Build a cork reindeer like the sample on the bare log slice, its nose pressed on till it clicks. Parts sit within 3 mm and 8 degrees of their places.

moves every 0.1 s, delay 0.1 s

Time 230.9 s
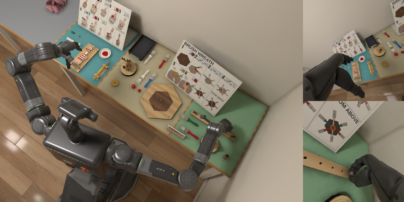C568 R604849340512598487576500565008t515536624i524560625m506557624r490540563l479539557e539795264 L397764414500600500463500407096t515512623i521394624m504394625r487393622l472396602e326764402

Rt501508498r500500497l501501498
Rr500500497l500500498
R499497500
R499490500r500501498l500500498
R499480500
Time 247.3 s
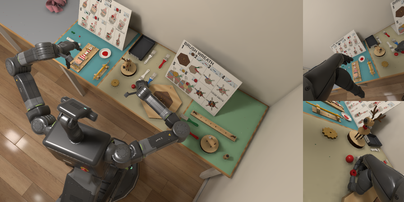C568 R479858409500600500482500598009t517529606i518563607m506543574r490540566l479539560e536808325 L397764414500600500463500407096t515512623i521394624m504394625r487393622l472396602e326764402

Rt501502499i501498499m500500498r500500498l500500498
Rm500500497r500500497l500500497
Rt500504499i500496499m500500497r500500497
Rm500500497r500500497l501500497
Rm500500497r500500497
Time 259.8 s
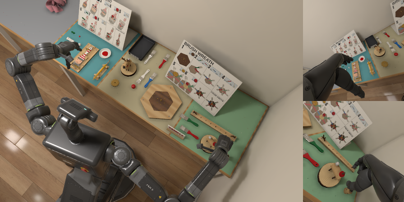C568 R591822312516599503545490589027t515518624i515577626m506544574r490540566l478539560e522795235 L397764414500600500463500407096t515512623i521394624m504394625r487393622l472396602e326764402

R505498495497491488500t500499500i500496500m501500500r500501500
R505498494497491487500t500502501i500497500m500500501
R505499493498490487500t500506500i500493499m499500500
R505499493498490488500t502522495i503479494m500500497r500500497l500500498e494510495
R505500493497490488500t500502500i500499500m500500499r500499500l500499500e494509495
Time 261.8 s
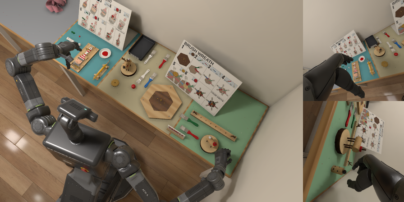C568 R606837299579558523473499596021t515521624i515572626m506543574r490540566l479539560e510815228 L397764414500600500463500407096t515512623i521394624m504394625r487393622l472396602e326764402

hold
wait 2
R500507501499498499500
R500516501499497499500
R500522501
R499523500
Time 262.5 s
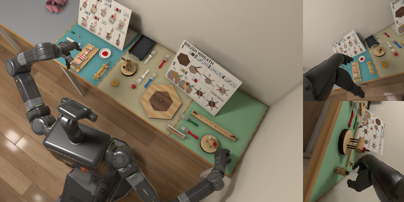C568 R606841299578557524471500596021t515521624i515572626m506543574r490540566l479539560e510817229 L397764414500600500463500407096t515512623i521394624m504394625r487393622l472396602e326764402

R499520501
R499516501
R499509500
hold
hold
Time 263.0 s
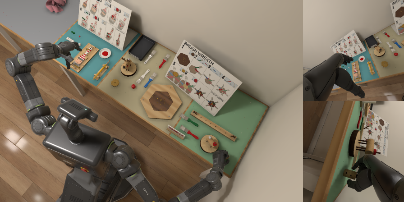C568 R606849299578557524471500596021t515521624i515572626m506543574r490540566l479539560e509821230 L397764414500600500463500407096t515512623i521394624m504394625r487393622l472396602e326764402

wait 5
R499499501
hold
hold
R499499500
hold
hold
hold
Rt501505500i500495500
hold
Rt500504500i500494500
Rt500503500i500494500
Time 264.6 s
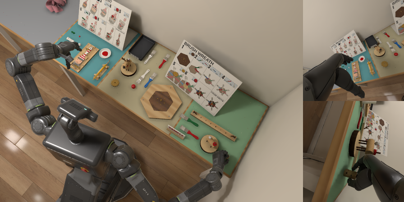C568 R606850299578557524471500596015t515525624i515568626m506543574r490540566l479539560e509821230 L397764414500600500463500407096t515512623i521394624m504394625r487393622l472396602e326764402

Rt500503500i500494500
Rt500501500i500499499
Rt500503499i500495498r500500499
Rt500508498i501491497m500500497r500500497l500501498
Rt501512497i502489497l501500497
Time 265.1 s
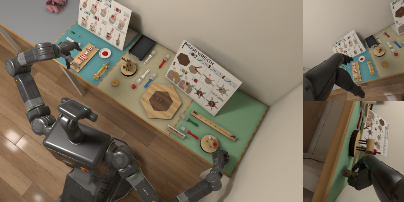C568 R606850299578557524471500596012t515526624i515564625m506544574r490540566l479539559e509821230 L397764414500600500463500407096t515512623i521394624m504394625r487393622l472396602e326764402

Rm500500497r500500497l501500497
Rm500500497r500500497l501500497
Rm500500497r500500497
Rm500500497r500500497l500500498
Rm500500497r500500497l500500498
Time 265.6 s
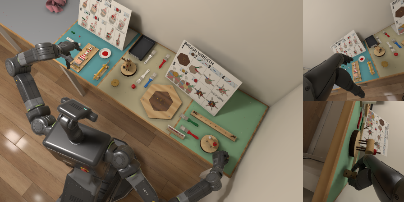C568 R606850299578557524471500596011t515527624i516563625m506544569r490540561l479539555e509821230 L397764414500600500463500407096t515512623i521394624m504394625r487393622l472396602e326764402

hold
R499497501m500500497r500501498l500501498
R499489501
R499480501m500500497r499501498e503495500
R499473500
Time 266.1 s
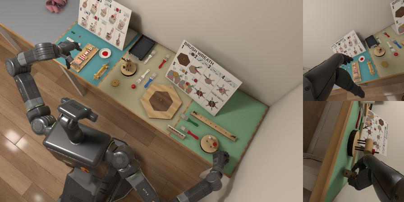C568 R606847299578557524471500596011t515527624i516563625m506544565r491541558l479540552e509820230 L397764414500600500463500407096t515512623i521394624m504394625r487393622l472396602e326764402

R499470500m500501499r500501499l500501499
R499468501
R500468501
R500469501r499502499
R499469501500500501500
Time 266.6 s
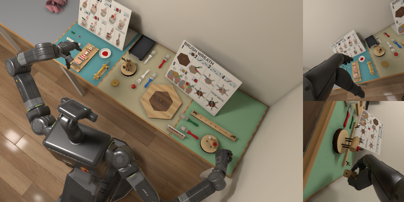C568 R606832299578557524470500596011t515527624i516563625m506545563r490542556l478541551e511815229 L397764414500600500463500407096t515512623i521394624m504394625r487393622l472396602e326764402

R498468502502502504500
R498470504504506508500
R497476505506511515500
R497482507508514521500
R497487508509516524500
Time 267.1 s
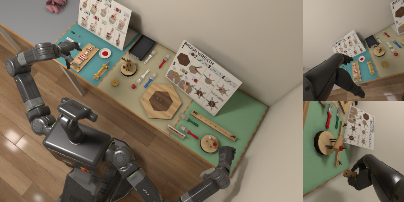C568 R605820300573565521479492597011t515527624i516563625m506545563r490543556l478541551e514808229 L397764414500600500463500407096t515512623i521394624m504394625r487393622l472396602e326764402

R496490508510517526500
R496493508510518525500e507489505
R496494508510518525500e509490507
R497496507509518525500e508491507
R497497506509517526500t502511497
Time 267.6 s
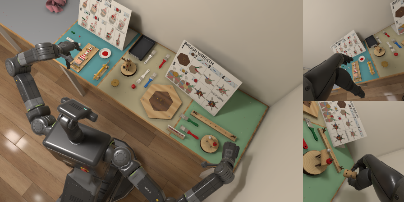C568 R602816304541590517520473594011t515527624i516563625m506545563r490543556l478541551e518801232 L397764414500600500463500407096t515512623i521394624m504394625r487393622l472396602e326764402

R496498507510517525500
R496498507510517525500
R497498506510517525500
R497498505510518526500
R497500506509518525500
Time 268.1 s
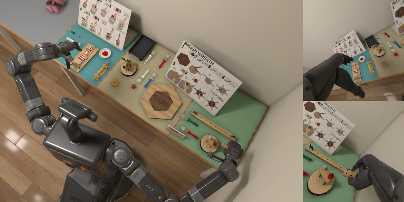C568 R600816307508596525554475580011t516528624i516563625m506545563r490543556l478541551e521796235 L397764414500600500463500407096t515512623i521394624m504394625r487393622l472396602e326764402

R496501506509517525500
R496504505509517525500
R496507505509516523500
R497510504507512518500
R498511502505508511500
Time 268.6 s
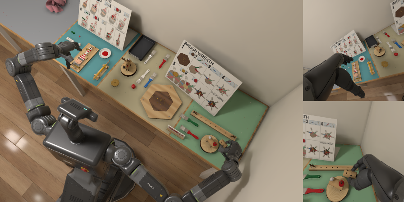C568 R597818311475586545584496554011t516528624i516563625m506545563r490543556l478541551e523794237 L397764414500600500463500407096t515512623i521394624m504394625r487393622l472396602e326764402

R498508501502504506500
hold
R499499501500500500500
hold
hold
hold
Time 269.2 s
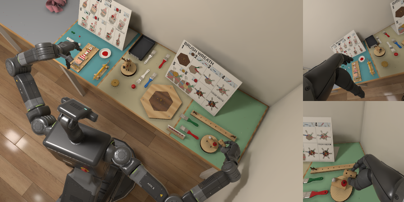C568 R596821311471582549587501549011t516528624i516563625m506545563r490543556l478541551e523794237 L397764414500600500463500407096t515512623i521394624m504394625r487393622l472396602e326764402

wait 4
R491501501500499499500
R483503502500499497500
R481504502501499497500e489505488
R485504502501499497500
R492505501
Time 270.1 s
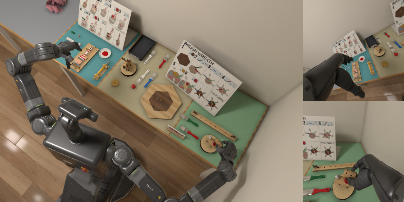C568 R592823312473583549586499550011t516528624i516563625m506545563r490543556l478541551e520795233 L397764414500600500463500407096t515512623i521394624m504394625r487393622l472396602e326764402

R497505500
R499504501
R499503501
hold
hold
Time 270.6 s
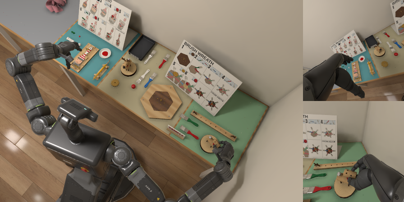C568 R590825312474583549586497551011t516528624i516563625m506545563r490543556l478541551e518796232 L397764414500600500463500407096t515512623i521394624m504394625r487393622l472396602e326764402

hold
R499501500
R499504500
R499505500
R499504501
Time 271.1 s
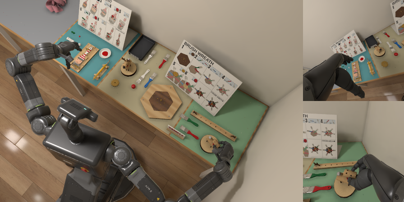C568 R590826312474583549586497551011t516528624i516563625m506545563r490543556l478541551e518796232 L397764414500600500463500407096t515512623i521394624m504394625r487393622l472396602e326764402

R499502501
hold
hold
Rt500505499i500495499
Rt499500500i500499500
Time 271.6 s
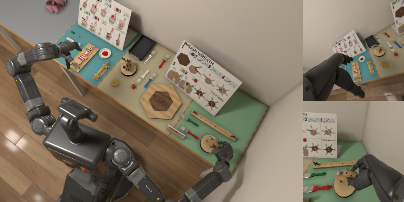C568 R590828312474583549586497551011t516527624i516563625m506545563r490543556l478541551e518797232 L397764414500600500463500407096t515512623i521394624m504394625r487393622l472396602e326764402

Rt500499500i500501500
Rt500499500i500501500
Rt500498500i500502500
Rt500497500i500503500
Rt500496500i500503500
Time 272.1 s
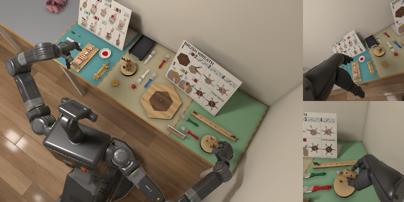C568 R590828312474583549586497551015t516525624i516566625m506545563r490543556l478541551e518797232 L397764414500600500463500407096t515512623i521394624m504394625r487393622l472396602e326764402

Rt500498500i500504500m500499504r500498504l500500502
Ri500504500m500499507r500499503l500499503
Rt499500500m500499507r500498507l501498506
Rm500500506
Ri499501500m500500504r500500504l500500503
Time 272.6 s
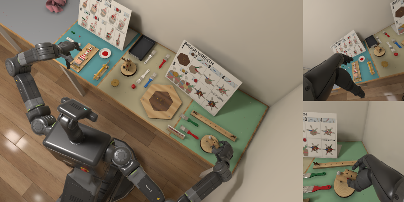C568 R590828312474583549586497551020t516522624i516571625m506543570r490541560l478540555e518797232 L397764414500600500463500407096t515512623i521394624m504394625r487393622l472396602e326764402

Rm500500503r500500502l500500502
Rr500500502
R499495500
R499488500l501500501
R499483500r500500501
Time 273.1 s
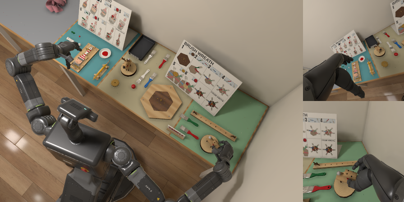C568 R590827312474583549586497551020t515522624i515572625m506543574r490541565l478539559e518797232 L397764414500600500463500407096t515512623i521394624m504394625r487393622l472396602e326764402

R499483501
R499487501
hold
hold
hold
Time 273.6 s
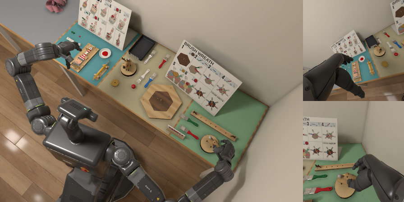C568 R590821312474583549586497551020t515522624i515572625m506543574r490541566l479539559e518795232 L397764414500600500463500407096t515512623i521394624m504394625r487393622l472396602e326764402

R506491505497497498500t500505501i500494500
R514485510493494494500t500510500i501488500
R528486520487489489500t501505499i501494499
R540493527482485484500t502518495i503482494m500500498r500500498l500500498
R547497533479482482500t500503500i500497500m500500501r500499500l500499500
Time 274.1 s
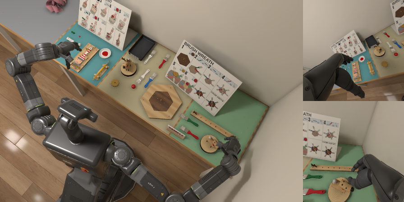C568 R598817317478591536579495561008t516530624i516563625m506543574r490541566l479539559e525793239 L397764414500600501463501407096t515512623i521394624m504394625r487393622l472396602e326764402

R546501532479482483500t499499502i499501502m500500501l500500501
R539508528482484485500t499496502i499504502r500500501l500500501
R529516521486487487500t501516495i502485494m500500498r500501498l500501498
R518522512491492491500t499500500i500501500m500501500r500501500l501500500
R509524505495496495500t499496501r500500501l500500501
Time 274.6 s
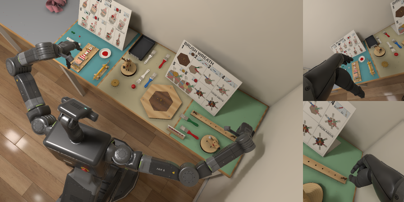C568 R619822329497600503559499581000t516540622i517552622m506543573r490541565l478539558e541793270 L397764414500600500463500407096t515512623i521394624m504394625r487393622l472396602e326764402

R503525500m500500501
R500526499t500497501i499503501
R499525499
R499525500
R499524500
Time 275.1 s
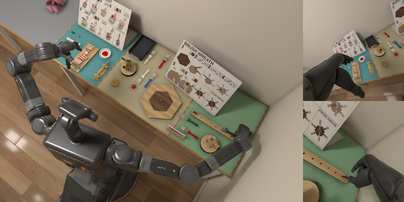C568 R620836330499600500557500582004t515533625i515561626m506544574r490540566l478539560e542795272 L397764414500600500463500407096t515512623i521394624m504394625r487393622l472396602e326764402

R499524499
R499523499
R499519500
R499510500
R499503500
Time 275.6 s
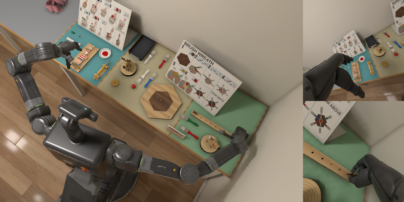C568 R620848330500600500557500582004t515533625i515561626m506544574r490540566l478539560e541797271 L397764414500600500463500407096t515512623i521394624m504394625r487393622l472396602e326764402

hold
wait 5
R498498499
hold
hold
hold
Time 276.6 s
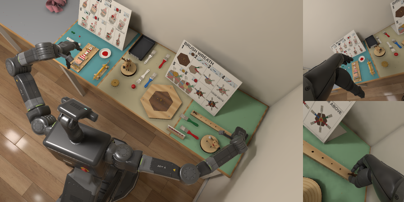C568 R620848330500600500557500582004t515533625i515561626m506544574r490540566l478539560e541797271 L397764414500600500463500407096t515512623i521394624m504394625r487393622l472396602e326764402

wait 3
Rt501506500i501495500
hold
Rt500506500i500494500
Rt500505500i501494500
Ri501494500
Rt500504498i501495498m500500499r500500499l501500499
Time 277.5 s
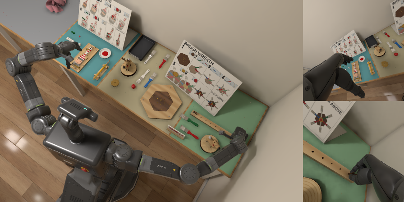C568 R620848330500600500557500582000t515539625i516555626m506544574r490540566l478539560e541797271 L397764414500600500463500407096t515512623i521394624m504394625r487393622l472396602e326764402

Rt501506497i501494497m500500497r500500497l501500497
Rt501508497
Rt501509498i501492498m500500497r500500497l500500497
Rt500508498m500500497r500500497
Rm500500497r500500497l500500498
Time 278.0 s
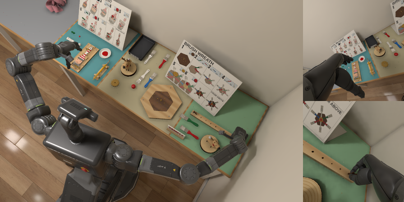C568 R620848330500600500557500582000t515540624i516555626m506544571r490540563l479539557e541797271 L397764414500600500463500407096t515512623i521394624m504394625r487393622l472396602e326764402

hold
Rt501508498m500500497r500501498l500501498
R499498499
R499496499
R498494498
R498487499
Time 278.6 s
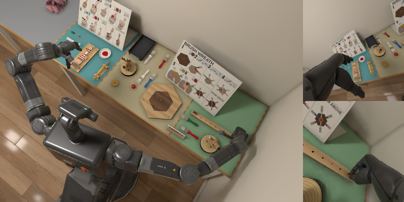C568 R620848329500600500557500582000t515540625i516554626m507544566r490541559l478540554e541797270 L397764414500600500463500407096t515512623i521394624m504394625r487393622l472396602e326764402

R498479499
R499474499
R499473499
R499473500
R498473500
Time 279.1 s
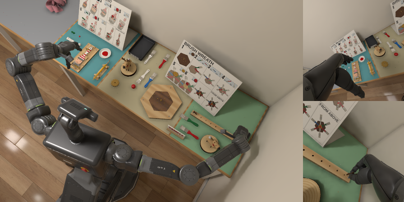C568 R620840329500600500557500582000t515540625i516554626m507544566r490541559l478540554e541795270 L397764414500600500463500407096t515512623i521394624m504394625r487393622l472396602e326764402

R498473500
R499473500
R499473500
R498472499500501500500
R494471498500507501500
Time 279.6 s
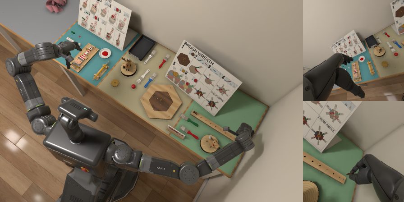C568 R620827329500600500557500582000t515540625i516554626m507544566r490541559l478540554e542794273 L397764414500600500463500407096t515512623i521394624m504394625r487393622l472396602e326764402

R490472496500514502500
R485476492499522504500
R482482490500528505500
R480490489500531506500
R480495489500532506500
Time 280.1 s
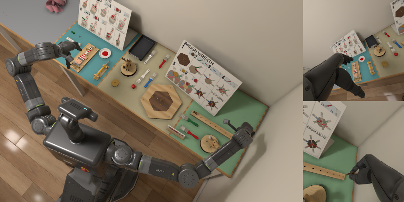C568 R615814327495600501578504563000t515540625i516554626m507544566r490541559l478540554e541793268 L397764414500600500463500407096t515512623i521394624m504394625r487393622l472396602e326764402

R480497490500532506500
R480497490500531506500
R479497490500531507500
R480498489500531507500
R480498490500532507500
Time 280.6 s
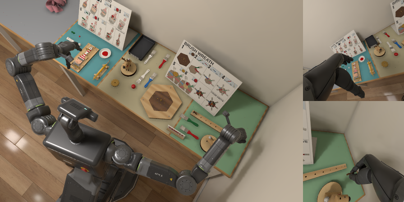C568 R605813322486599506598513512000t515540625i516554626m507544566r490541559l478540554e538792261 L397764414500600500463500407096t515512623i521394624m504394625r487393622l472396602e326764402

R480498490499532506500
R479498490499532507500
R480498490500529506500
R486498493500520505500
R492498496500511503500
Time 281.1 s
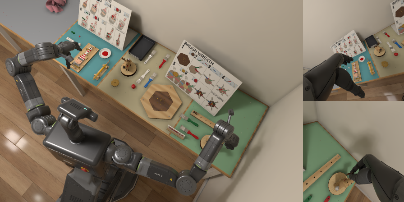C568 R596812317482597514590522463000t515540625i516554626m507544566r490541559l478540554e538792261 L397764414500600500463500407096t515512623i521394624m504394625r487393622l472396602e326764402

R495499499500506502500
R496499499500504501500
R496498499499504501500
R496498498500504501500
R496499498500504501500
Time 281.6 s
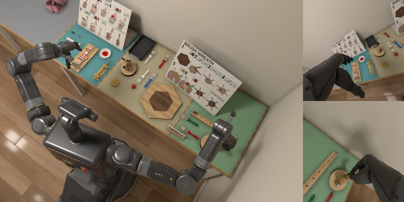C568 R592812315481597518581525447000t515540625i516554626m507544566r490541559l478540554e539792262 L397764414500600500463500407096t515512623i521394624m504394625r487393622l472396602e326764402

R496499497500504501500
R496499498500505501500
R496498498500505501500e499496499
R496498499500504501500e499497500
R496498498500504501500e499498500
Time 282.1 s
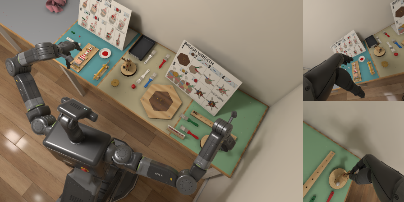C568 R591812315481596519576527441000t515540625i516554626m507544566r490541559l478540554e538792262 L397764414500600500463500407096t515512623i521394624m504394625r487393622l472396602e326764402

R496500498500504501500
R496498498500506501500
R490499495500513502500e495477492 Le500500499
R484499493499522504500e493467492
R483502493499524505500e491465491
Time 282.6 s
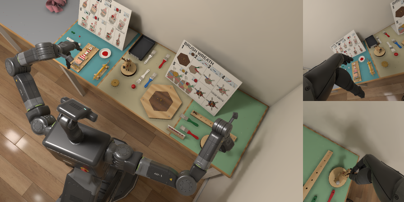C568 R589812314481596521571528435000t515540625i516554626m507544566r490541559l478540554e538789261 L397764414500600500463500407096t515512623i521394624m504394625r487393622l472396602e326764402

R484505496500521504500e492468493
R491506498500511502500e495482496
hold
hold
Rt502508497r500501499
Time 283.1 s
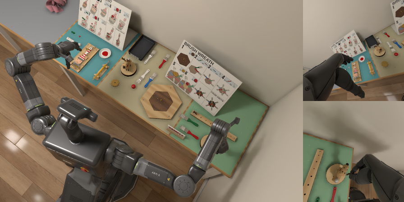C568 R584815311483595526549531418000t515540625i516554626m507544566r490541559l478540554e535778258 L397764414500600500463500407096t515512623i521394624m504394625r487393622l472396602e326764402

R498499500
hold
hold
hold
hold
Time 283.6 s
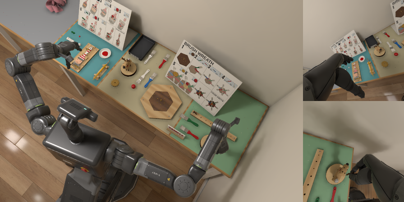C568 R584815311483595526549531418000t516540625i516554626m507544566r490542559l478540554e535778257 L397764414500600500463500407096t515512623i521394624m504394625r487393622l472396602e326764402

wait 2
R501501500502501503500e499498500
R504503499505502507500e500495503
R505504498506502508500e500497502
R504503499505501506500e500499501
R501503500503501504500e499495501
